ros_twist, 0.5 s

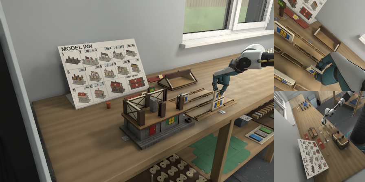R 430 -550 41, 0 0 -100, 94 -34 0, 6, tips 15 35 125, 24 56 126, 7 56 126, -10 41 66, -21 39 60. Base. Camera 266 332 400, 55 -73 -40, -80 -59 -2

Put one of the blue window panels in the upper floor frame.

twist: {linear: {x: 0.001, y: 0.000, z: 0.032}, angular: {x: 0.00, y: 0.00, z: 0.00}}
gripper: {position: 0.000}
thumb: {thumb_x: 0.002, thumb_y: 0.012, thumb_z: -0.006}
index: {index_x: -0.002, index_y: -0.003, index_z: -0.002}
middle: {middle_x: -0.002, middle_y: -0.003, middle_z: -0.005}
ring: {ring_x: 0.000, ring_y: 0.000, ring_z: -0.005}
little: {little_x: 0.001, little_y: 0.000, little_z: -0.005}
cmd_vel: {linear: {x: 0.000, y: 0.000}, angular: {z: 0.000}}
